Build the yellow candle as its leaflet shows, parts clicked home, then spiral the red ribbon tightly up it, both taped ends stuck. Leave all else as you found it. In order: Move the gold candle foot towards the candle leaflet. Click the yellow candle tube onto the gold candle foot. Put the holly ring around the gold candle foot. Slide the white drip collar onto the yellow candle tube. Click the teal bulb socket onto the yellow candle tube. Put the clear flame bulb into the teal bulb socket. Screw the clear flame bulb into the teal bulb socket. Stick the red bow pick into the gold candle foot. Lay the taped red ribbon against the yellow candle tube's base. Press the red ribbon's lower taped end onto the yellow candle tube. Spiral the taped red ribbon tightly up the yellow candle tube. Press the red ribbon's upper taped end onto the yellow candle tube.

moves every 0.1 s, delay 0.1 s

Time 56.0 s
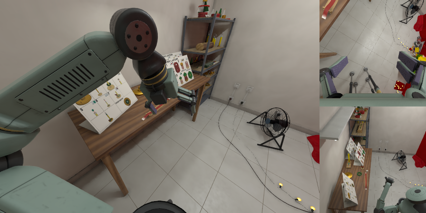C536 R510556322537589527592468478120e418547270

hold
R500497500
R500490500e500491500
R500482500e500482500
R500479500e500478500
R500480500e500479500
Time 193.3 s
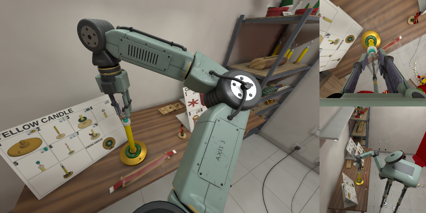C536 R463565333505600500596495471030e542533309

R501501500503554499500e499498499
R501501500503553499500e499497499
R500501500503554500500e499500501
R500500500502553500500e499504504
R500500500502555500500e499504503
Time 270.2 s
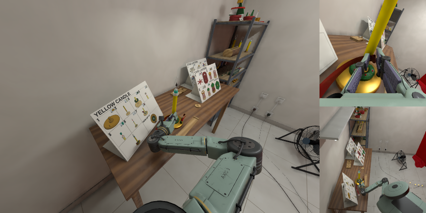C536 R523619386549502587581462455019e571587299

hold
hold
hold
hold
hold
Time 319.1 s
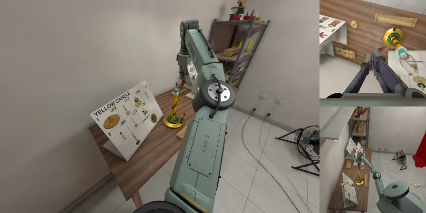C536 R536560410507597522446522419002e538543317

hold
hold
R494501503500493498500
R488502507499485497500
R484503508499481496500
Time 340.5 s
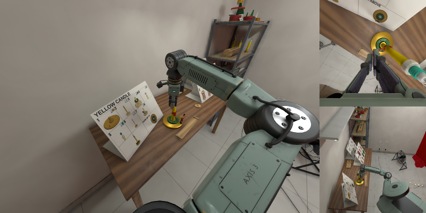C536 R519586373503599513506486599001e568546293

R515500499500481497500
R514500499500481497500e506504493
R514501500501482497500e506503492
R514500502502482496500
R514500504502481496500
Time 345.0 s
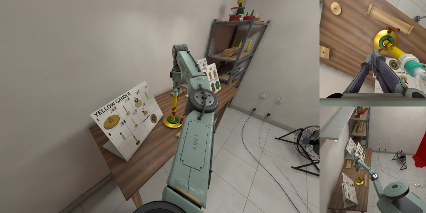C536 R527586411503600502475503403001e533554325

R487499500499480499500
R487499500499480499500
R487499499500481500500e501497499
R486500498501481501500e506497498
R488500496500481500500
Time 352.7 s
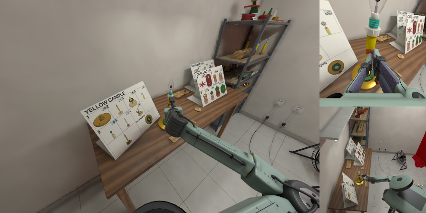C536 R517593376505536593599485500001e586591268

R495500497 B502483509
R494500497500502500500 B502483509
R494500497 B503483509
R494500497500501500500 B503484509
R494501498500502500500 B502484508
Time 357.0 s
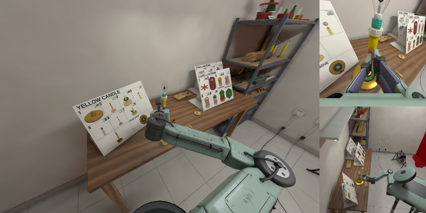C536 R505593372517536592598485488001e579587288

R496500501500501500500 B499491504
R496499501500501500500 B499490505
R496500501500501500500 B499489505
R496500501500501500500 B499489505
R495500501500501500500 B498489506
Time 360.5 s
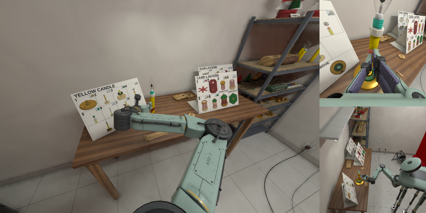C536 R483593381534536587594485469001e552583319

R495500502500501500500 B498487506
R496500502500501500500 B499487506
R496500502500501500500 B499488506
R496500503500501500500 B499488506
R496500502500501500500 B498489506
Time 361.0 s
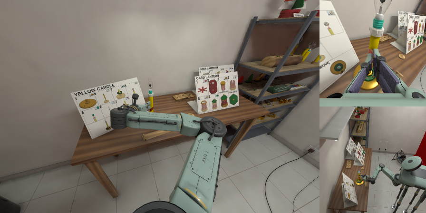C536 R481593382536536586593485467001e548582321

R496500502500501500500 B498490505
R496500502500501500500 B499491504
R497500502 B499491504
R498500501500501500500e496495503 B499492504
R498500501e495493502 B499493504
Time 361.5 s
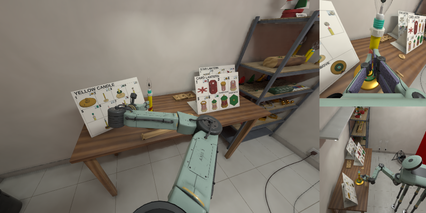C536 R479594383538536585593485465001e545581323

R497500501e498493503 B499493503
R498501501500500500500e497494503 B499494503
R499500501 B500495502
R498499501500501500500 B500496502
hold
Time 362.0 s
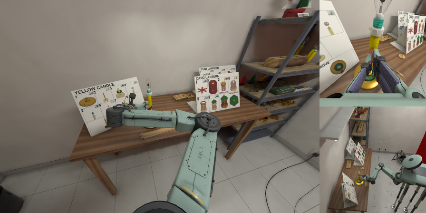C536 R478594384539536585592485464001e544579324

B499498501
R500500501
R500500501
hold
hold
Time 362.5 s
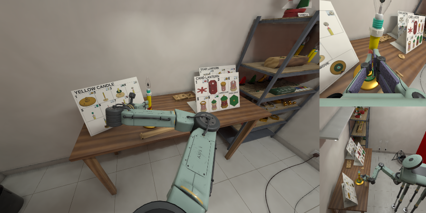C536 R478593384539536585592485464001e543579324

hold
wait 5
R501500500503498500500
R503501500506496501500
R505501500510493501500
R505502501512491501500
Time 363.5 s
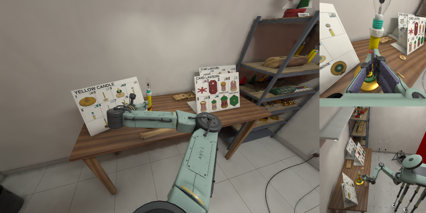C536 R478594384535531588593488467001e548580321

R506501501513490502500
R506501501514490502500
R506502502514490501500
R506502503513491501500
R506501504510493501500
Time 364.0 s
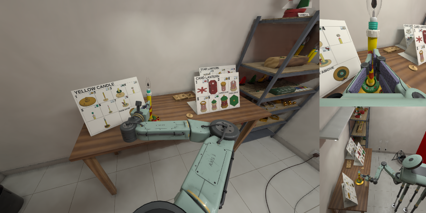C536 R482595385519508598598497482001e560581312

R505501503507495501500
R503501502
R501500501501499500500
hold
hold
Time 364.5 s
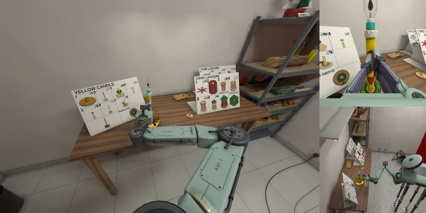C536 R483595386512500599599499488001e564582308

hold
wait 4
R500495499
R500490499
R501492500
hold
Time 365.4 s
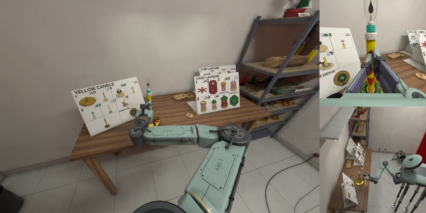C536 R483592386512500599599499488001e564581308

R501499500
hold
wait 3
R500500501500500501500
R501502502
R501502503501500501500
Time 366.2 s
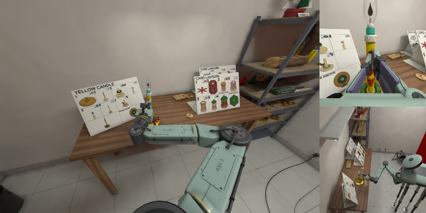C536 R483593387512500599599500488001e564581308

R501502503
R500502502
hold
hold
hold
R505500499499500500540
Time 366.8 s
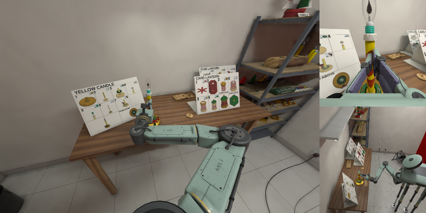C536 R483593387512499599599500488001e564582308

R509500498499500500540
R510500498500500500540
R508501498500500500538
R507500499
R506500500
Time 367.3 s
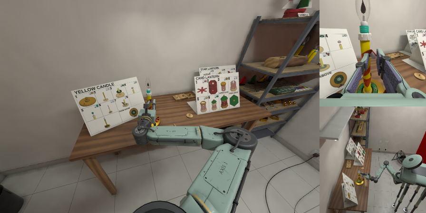C536 R488593386512500599599500488029e567581304

hold
hold
hold
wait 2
R502500501
R504499501
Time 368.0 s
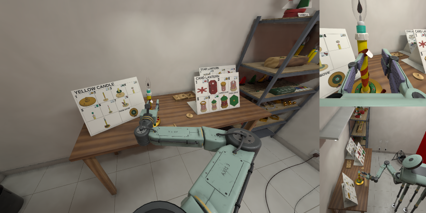C536 R489593386512500599599500488046e568581303

R505499501
R505498501500500500500
R505498501
R505498501
R505498502
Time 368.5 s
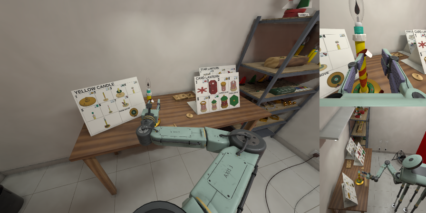C536 R491593386512500599599500488046e570580301

R504498502
R503498502
R503498502
R503498503
R503498503
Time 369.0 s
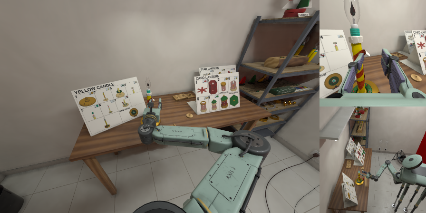C536 R493592387512500599599500488046e571579300

R502499503
R502499503
R502498504
R502498504
hold
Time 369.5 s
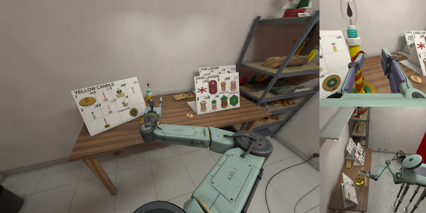C536 R494591389512500599599500488046e571579299

R500500501
hold
hold
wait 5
R500499501500498500500
R500499503500495500500
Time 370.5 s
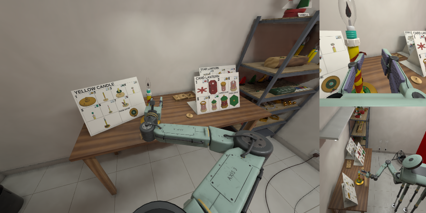C536 R494591390511500599599500489046e572579298

R500499505500491500500
R501499506500488500500
R502499506500487500500
R501500506500486500500
R501500506500485500500
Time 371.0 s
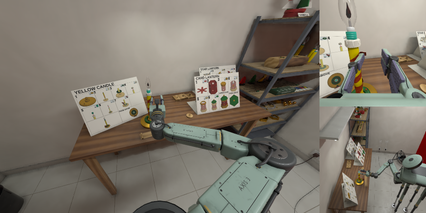C536 R495590393490500600600500510046e579577288

R501500506500485500500
R500499506500486500500
R500499506500486500500
R499500506500486500500
R499500506500486500500
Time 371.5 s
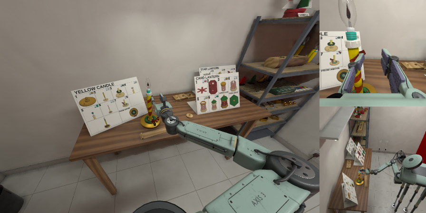C536 R495590396465500594594500535046e583579278

R499499506500486500500
R499499506500486500500
R498500505500486500500
R498500505500485500500
R497500506500486500500
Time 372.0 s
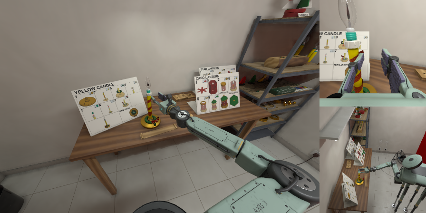C536 R495590399441500581581500559046e583586276

R497500506500486500500
R497500505500486500500
R497499505500486500500
R496499505500486500500
R496499505500486500500
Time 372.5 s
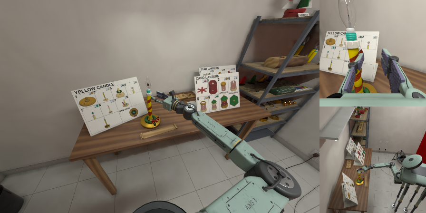C536 R493589402422500563563500578046e580594282

R496500505500486500500
R495500505500486500500
R495500504500486500500
R495500504500487500500
R494499504500487500500
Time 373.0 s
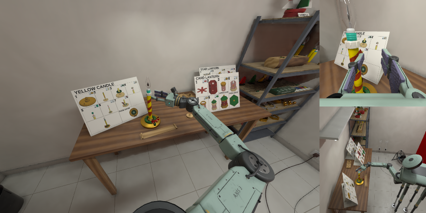C536 R491589405409500541541500591046e574597293

R494499504500486500500
R494499504500486500500
R494500503500486500500
R494500503500486500500
R494499503500487500500
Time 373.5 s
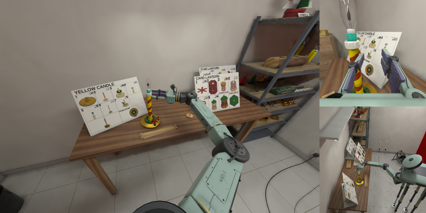C536 R488589407401500515515500599046e563595308

R494499503500487500500
R493500502500486500500
R493500502500486500500
R493499502500487500500
R495499501500492500500
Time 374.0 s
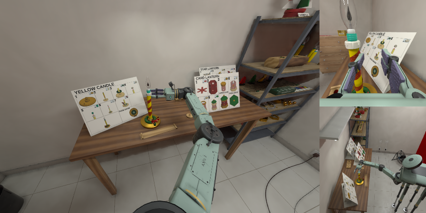C536 R486589408401500490490500599046e543590323

hold
hold
hold
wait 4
R501500501
R503500502
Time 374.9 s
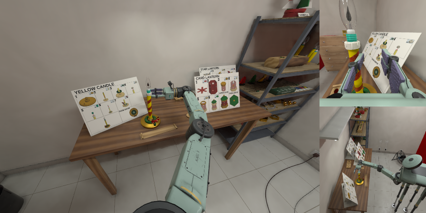C536 R485589408401500488488500599046e541590325

R503500503
R502500503
R501500502
hold
hold
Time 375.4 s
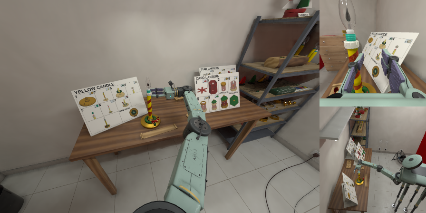C536 R486589409401500488488500599046e538589327

hold
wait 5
R506500500500500500514
R512500500
R517500500
R519501498
